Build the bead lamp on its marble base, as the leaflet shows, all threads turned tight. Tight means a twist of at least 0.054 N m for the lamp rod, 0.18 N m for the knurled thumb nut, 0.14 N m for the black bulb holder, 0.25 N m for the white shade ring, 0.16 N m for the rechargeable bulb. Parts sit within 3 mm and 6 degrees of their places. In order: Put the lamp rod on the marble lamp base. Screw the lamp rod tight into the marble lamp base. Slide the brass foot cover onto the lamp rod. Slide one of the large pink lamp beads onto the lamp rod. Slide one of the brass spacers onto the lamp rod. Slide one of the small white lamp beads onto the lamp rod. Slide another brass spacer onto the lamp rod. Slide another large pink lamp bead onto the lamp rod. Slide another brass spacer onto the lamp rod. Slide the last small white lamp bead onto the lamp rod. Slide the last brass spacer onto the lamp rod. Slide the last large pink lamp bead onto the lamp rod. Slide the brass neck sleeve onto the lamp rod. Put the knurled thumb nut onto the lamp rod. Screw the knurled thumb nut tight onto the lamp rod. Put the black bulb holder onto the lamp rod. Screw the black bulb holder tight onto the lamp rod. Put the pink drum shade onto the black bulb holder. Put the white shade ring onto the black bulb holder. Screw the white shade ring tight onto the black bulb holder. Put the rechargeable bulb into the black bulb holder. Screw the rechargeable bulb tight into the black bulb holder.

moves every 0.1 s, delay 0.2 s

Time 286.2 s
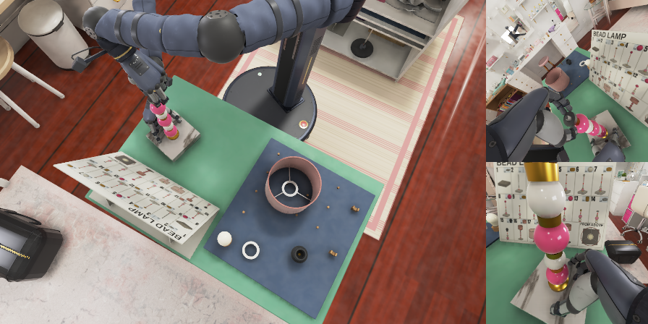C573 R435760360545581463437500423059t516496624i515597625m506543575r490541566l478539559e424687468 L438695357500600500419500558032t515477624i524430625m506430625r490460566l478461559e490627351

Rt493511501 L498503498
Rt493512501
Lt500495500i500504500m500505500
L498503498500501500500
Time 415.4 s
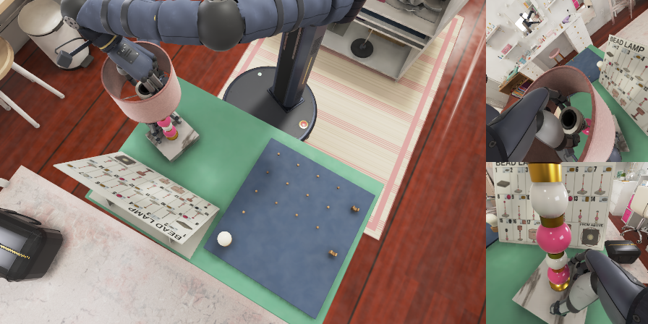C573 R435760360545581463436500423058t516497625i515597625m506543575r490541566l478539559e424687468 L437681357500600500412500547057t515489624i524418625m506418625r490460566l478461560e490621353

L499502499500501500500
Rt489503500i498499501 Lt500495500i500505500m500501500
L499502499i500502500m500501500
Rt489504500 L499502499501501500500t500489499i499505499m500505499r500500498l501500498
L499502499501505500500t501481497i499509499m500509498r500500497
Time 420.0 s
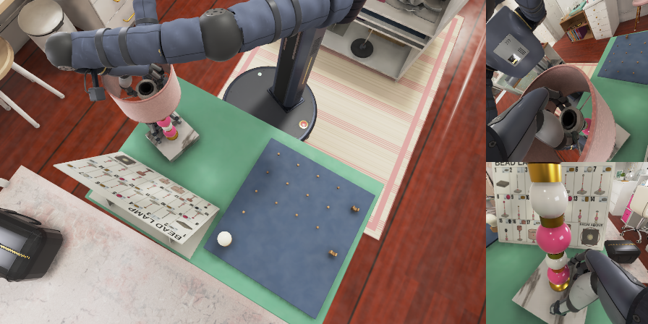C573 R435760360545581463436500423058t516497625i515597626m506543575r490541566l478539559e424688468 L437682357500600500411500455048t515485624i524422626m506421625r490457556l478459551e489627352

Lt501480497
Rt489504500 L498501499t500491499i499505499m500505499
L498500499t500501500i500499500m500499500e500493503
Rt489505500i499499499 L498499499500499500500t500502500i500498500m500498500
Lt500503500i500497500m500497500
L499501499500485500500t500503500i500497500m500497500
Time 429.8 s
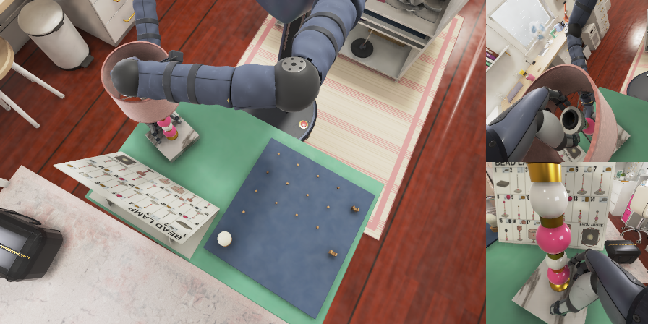C573 R435760360545581463436500423059t516497625i515597626m506543575r490541566l478539559e424687468 L437681357501600499560499420057t515489624i524417625m506417626r490460564l479460557e525621322

L498502500500461500500
Rt489505499 L498502499500469500500
L499502498500476500500e488457542
L499502498500479500500e491473529
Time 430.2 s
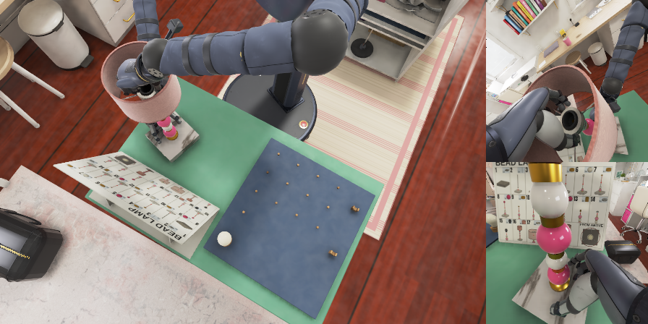C573 R435760360545581463436500423059t516497624i515597625m506543575r490541566l478539559e424688468 L437681357500600500596500472057t515489624i524417625m506417626r490460566l479460559e528599331

Rt489505500 L499502498500480500500e495486517
Rt489506500 L499503498500480500500e496491513
L499502499500476500500e495493512
Rt489507500 L498502499500469500500e493499506
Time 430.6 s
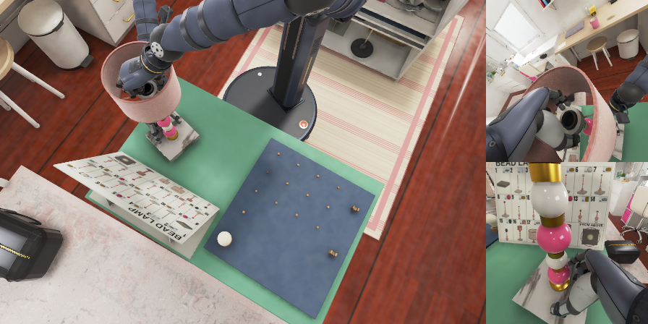C573 R435760360545581463436500423059t516497624i515598625m506543575r490541566l478539559e424688468 L437681357500600500600500505057t515489624i524417625m506417626r490460566l479460559e524587344

L497502499500464500500e490507499
Rt489508500 L498503499500457500500e484516495
L498503498500450500500e477524494
Rt489508501 L498503499500446500500e470532494
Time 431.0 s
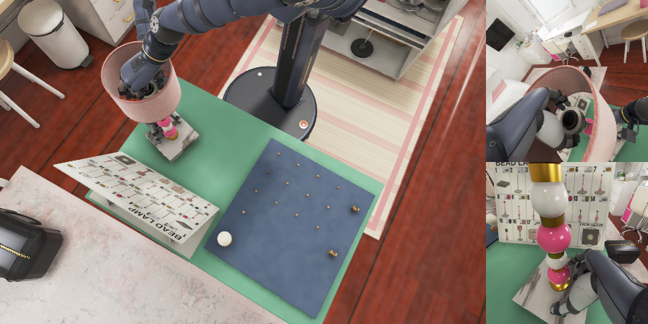C573 R435760360545581463436500423059t516497624i515598625m506543575r490541566l478539559e424687468 L437681357500600500589500546057t515489624i524417625m506417626r490460566l479460559e521587346

L498503499501445500500e466540495
Rt489509500 L498503499501445499500e465545498
Rt489508500 L499504499501445499500
Ri499497501 L500505499501445499500e469519523
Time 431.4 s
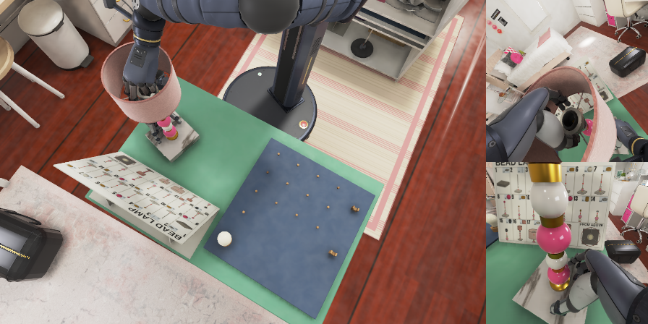C573 R435760360545581463436500423058t516498625i515598625m506543575r490541566l478539559e424687468 L437681357499600500522500598057t515489624i524417625m506417626r490460566l479460559e505605343

Rt489508500 L499505500500445499500e473515525
Ri499497500 L498504500500459499500e480513518
Rt489506499 L498504499500481499500
Rt488506499i499496500
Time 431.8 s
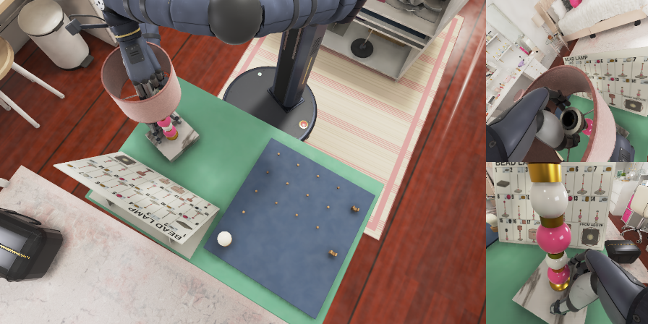C573 R435760360545581463436500423058t516498625i515598626m506543575r490541566l478539559e424687468 L437681357499600500453500588057t515489624i524417625m506417626r490460566l479460559e496611350

hold
Lt500499500i500501500m500501500
Lt500495500i500505500m500505500
L498502498501501500500
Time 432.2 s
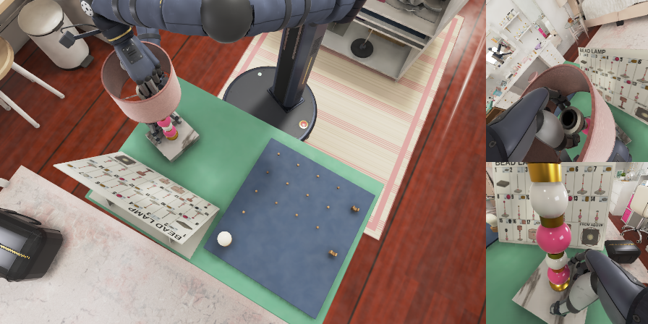C573 R435760360545581463436500423059t516497624i515598625m506543575r490541566l478539559e424687468 L437682357500600499439500579057t515489624i524417625m506417626r490460566l479460559e493613352

Rt488506500 Lt500495500i500505500m500505500
L499502498500501500500t500499500i500501500m500501499
L498502498500501500500t501484498i499507499m500508498r500500498l500500499
L498502498500501500500t502470493i499513498m500514496r500500497l500500497
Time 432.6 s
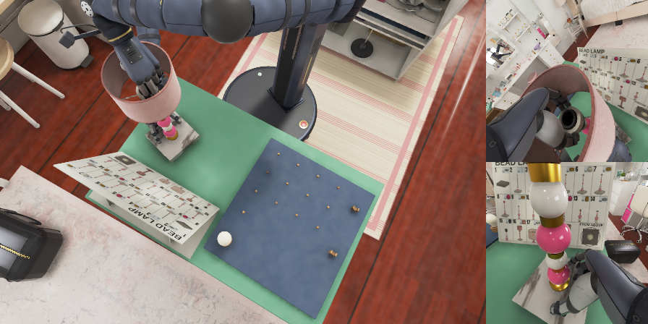C573 R435760360545581463436500423059t516497624i515598625m506543575r490541566l478539559e424687468 L437682357500600500439500579051t515487625i524421626m506421626r490460566l479460559e494613352

L499502498500501500500t503462489i498518496m500518494
Rt488506499 L499502498500501500500r500500497l501499498
L499502498500515500500t503463489i498519496m500520494r500500497l501499498
L499502498500537500500l501499498
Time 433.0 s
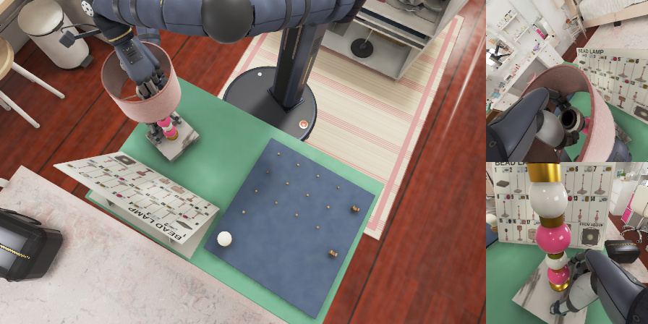C573 R435760360545581463436500423059t516497625i515597625m506543575r490541566l478539559e424687468 L437682357500600500440500580048t516484624i524422625m506422625r490460563l478460557e494613352

Rt488506499i498496501 L499502498500550500500r500500497l500500498e525481481
L499502498500554500500l500500498
L499502498500555500500t502462488r500499497l500500498
L498502498500555500500e537493470
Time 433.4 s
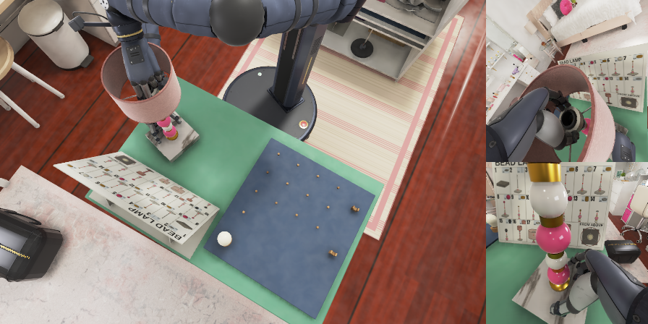C573 R435760360545581463436500423059t516497624i515598625m506543575r490541566l478539559e424687468 L437682357499600500481500598047t516484624i523422625m506422625r490460560l479459554e500609347

Ri499495501 L498502498500555500500r500499498l500499498
Rt489507501 L499502498500554500500e541504469
L498502497500553500500
Rt489508500 L498502497500552500500r499499499e536511476
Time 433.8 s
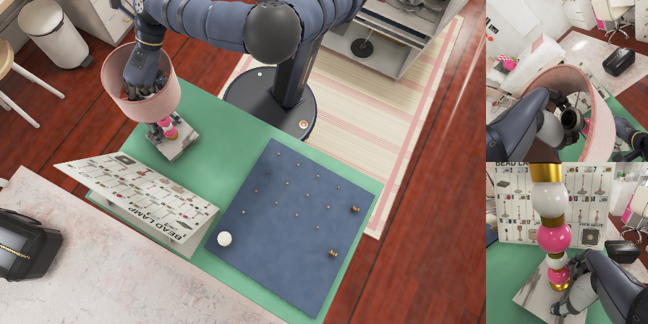C573 R435760360545581463436500423059t516497624i515597626m506543575r490541566l478539559e424688468 L437682357500600500559500581047t516484624i524422625m506422625r490459558l479459552e515606334

L498502498501548500500e529507483
Ri499496500 L498502497501541501500
L497502497501536501500
Rt488507500 L497501498501535500500e509530486
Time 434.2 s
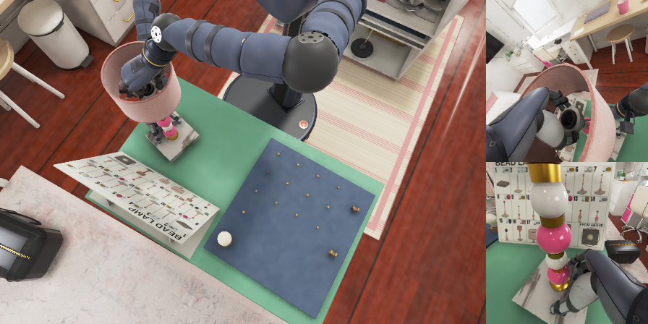C573 R435760360545581463436500423058t516497625i515597626m506543575r490541566l478539559e424687468 L438682357501600499598499518047t516484624i524422625m506422625r490458556l478458551e529610324

L497501498501536500500e504546485
L497501498501538500500e496553489
L497501498501541500500e487554496
L497502498501546499500
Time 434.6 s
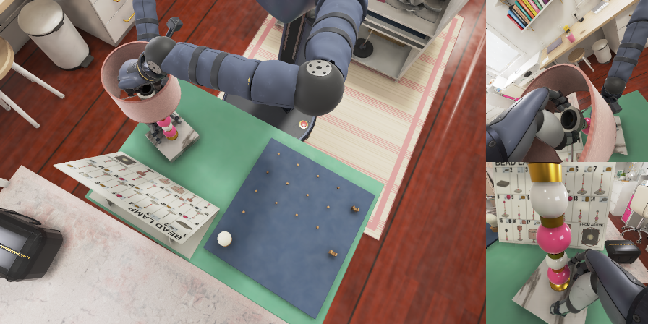C573 R435760360545581463436500423059t516497625i515597625m506543575r490541566l478539559e424687468 L438682357500600499594500465047t516484624i524422625m506422625r490458556l478458551e532623319

L497502498501551499500
L497502498501554499500
L498501499502546499500
L498501499502526499500t497463488i499520496r500499499
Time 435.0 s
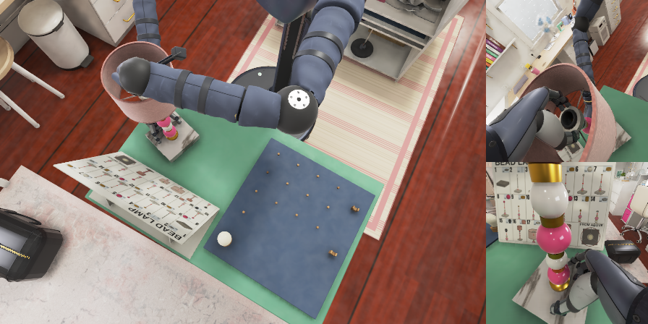C573 R435760360545581463436500423058t516497625i515597625m506543575r490541566l478539559e424687468 L437682357500600498552499415047t517484624i524422625m506422625r490458556l478458551e524640320

Rt488507499 L499501500501509499500
Rt488507499i499496501 L501501499t491463488m501516495
hold
hold
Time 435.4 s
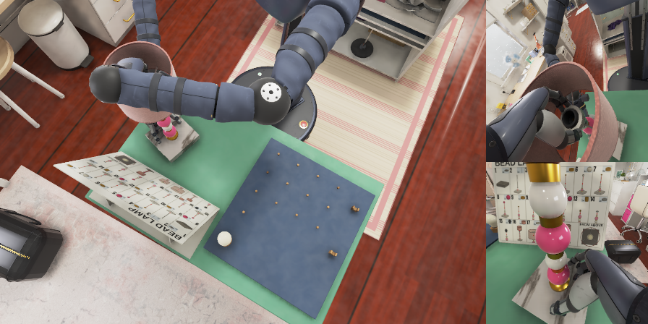C573 R435760360545581463436500423059t516497625i515597625m506543575r490541566l478539559e424688468 L437682357500600500513500401046t522484624i523421625m505424625r490457556l478458551e514643325

Rt488507500 L500501499500511499500t491463488m501517495
L500501499500519499500
Rt488508500 L500502500501516499500t491463488
hold
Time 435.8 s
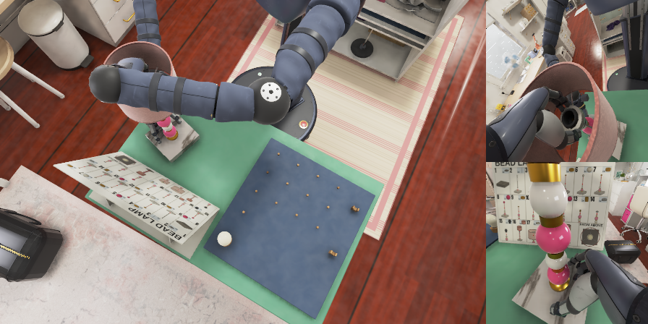C573 R435760360545581462436500423059t516497624i515597626m506543575r490541566l478539559e424688468 L437682356500600500508500400046t520484624i523421625m505424625r490457556l478458551e512643326

L502501499
Lt490463488
Rt488509500 L501501499500502499500t496473494i500516498m501512497
L502501499500499499500t496490499i500505500m501504499
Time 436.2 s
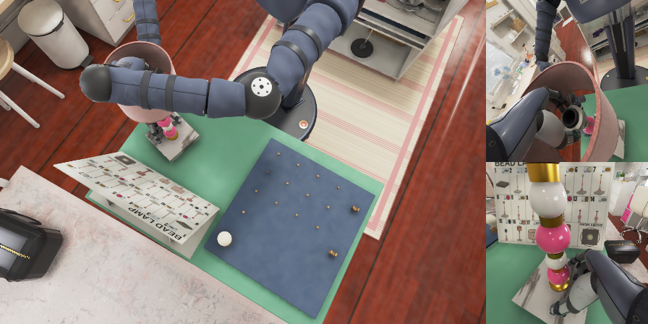C573 R435760360545581462436500423059t516496624i515597626m506543575r490541566l478539559e424688469 L437682357500600500496500400046t520484624i523421625m505424625r490457556l478458551e509643328

Ri499497500 L502501499500497500500t500501500i500499500m500499500
Ri498497500 L501501499501495500500t500502500i500498500m500498500
Rt488509500 L501501498501494499500t501502500i500497500m500497500e506496495
L500502498500495499500t501503500i500496500m500496500
